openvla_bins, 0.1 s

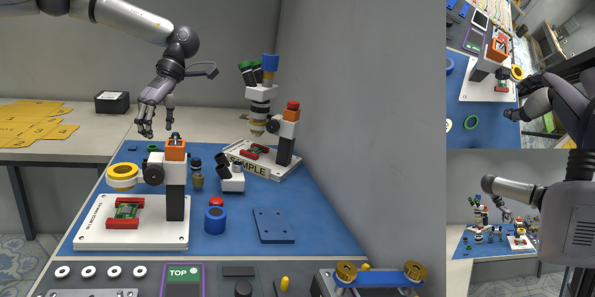R -142 -42 637, -6 91 41, -56 31 -77, 47, tips 13 9 104, 20 69 105, 6 69 105, -8 34 56. Base. Camera 413, 7 -91 -42

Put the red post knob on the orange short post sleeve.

137 135 132 130 106 118 151 128 128 128 128 128 128 128 128 128 128 128 128 128 128 128
